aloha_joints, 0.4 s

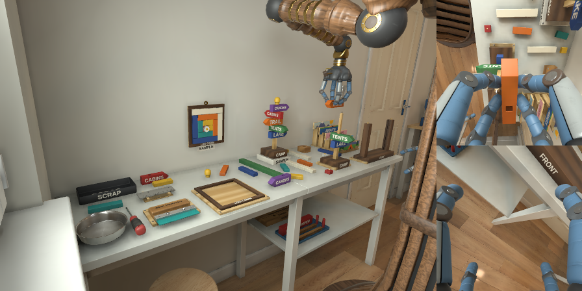R joints 60 -17 14 115 43 -92 14, 324 -542 819, 63 9 -77, 12 -99 -1, 195, tips 0 -110 179, 109 0 179, 0 109 179, -109 0 179. L joints 13 108 -103 110 99 -71 -30, 545 -104 1176, 5 -2 -100, 56 83 1, 37, tips 0 29 178, 27 -1 177, 2 -27 177, -27 2 177. Torso joints 474. Base. Camera -489 990 1309, 89 -37 -26, -39 -92 1
[0.234, 1.878, -1.797, 1.927, 1.733, -1.239, -0.521, 0.19, 0.000, 0.029, 0.178, 0.027, -0.001, 0.177, 0.002, -0.027, 0.177, -0.027, 0.002, 0.177, 1.047, -0.289, 0.252, 2.016, 0.754, -1.599, 0.241, 1.00, 0.000, -0.110, 0.179, 0.109, 0.000, 0.179, 0.000, 0.109, 0.179, -0.109, 0.000, 0.179, 0.474, 0.000, 0.000, 0.000]

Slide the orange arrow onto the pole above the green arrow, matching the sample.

[0.182, 1.870, -1.830, 1.959, 1.692, -1.221, -0.444, 0.11, 0.000, 0.024, 0.176, 0.020, 0.006, 0.174, -0.005, -0.021, 0.175, -0.020, -0.005, 0.174, 1.047, -0.290, 0.251, 2.016, 0.754, -1.597, 0.241, 1.00, 0.000, -0.110, 0.179, 0.109, 0.000, 0.179, 0.000, 0.109, 0.179, -0.109, 0.000, 0.179, 0.474, 0.000, 0.000, 0.000]
